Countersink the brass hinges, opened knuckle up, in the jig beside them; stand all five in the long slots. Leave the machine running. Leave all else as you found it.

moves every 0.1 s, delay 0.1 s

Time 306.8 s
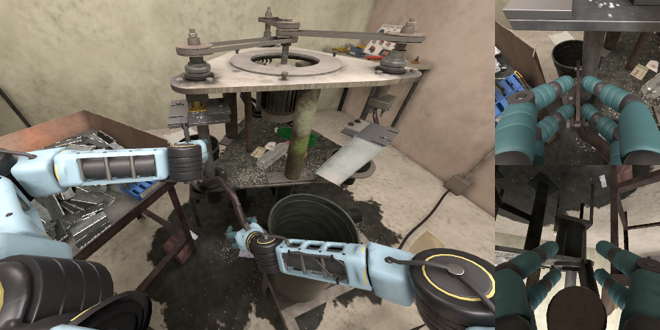C540 R491649343465564568415508449039t519472631i519528631m481528631r481472631e565574272 L456587375481546587598500522008t519512631i519488631m481488631r481512631e393555307 E529540

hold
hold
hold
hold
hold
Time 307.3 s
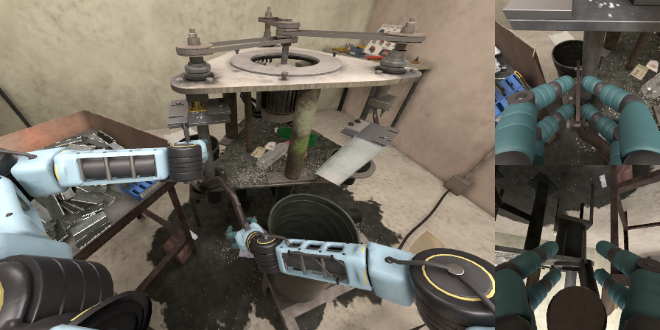C540 R491649343465564568415508449039t519472631i519528631m481528631r481472631e565574272 L456587375481546587598500522008t519512631i519488631m481488631r481512631e393555307 E529540

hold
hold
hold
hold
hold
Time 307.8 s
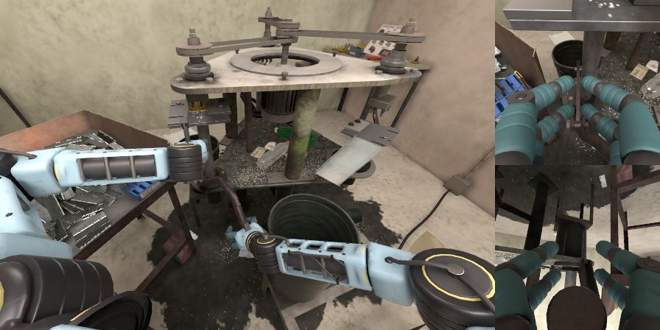C540 R491649343465564568415508449039t519472631i519528631m481528631r481472631e565574272 L456587375481546587598500522008t519512631i519488631m481488631r481512631e393555307 E529540

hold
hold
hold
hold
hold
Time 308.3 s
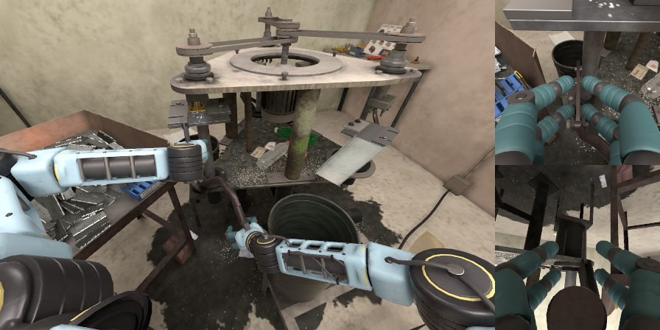C540 R491649343465564568415508449039t519472631i519528631m481528631r481472631e565574272 L456587375481546587598500522008t519512631i519488631m481488631r481512631e393555307 E529540

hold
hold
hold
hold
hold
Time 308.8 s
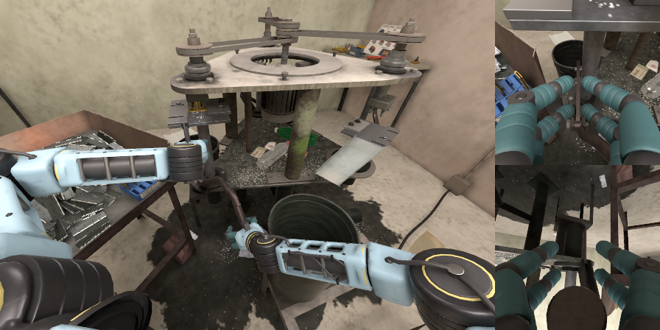C540 R491649343465564568415508449039t519472631i519528631m481528631r481472631e565574272 L456587375481546587598500522008t519512631i519488631m481488631r481512631e393555307 E529540

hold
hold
R499515505
R499510504500503507500
R499504502497504507500
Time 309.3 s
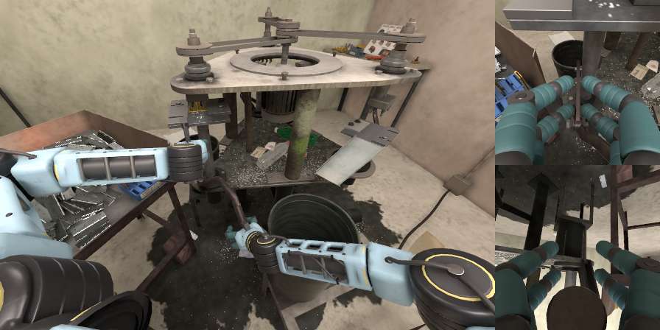C540 R491649343465565568415508449039t519472631i519528631m481528631r481472631e566574272 L456587375481546587598500522008t519512631i519488631m481488631r481512631e393555307 E529540

R499488499493504506500
R500469495489503505500 L500501501
R499454496488501503500
R499448499487501502500e502449503 Le501500500
R497447504486501502500e500457500
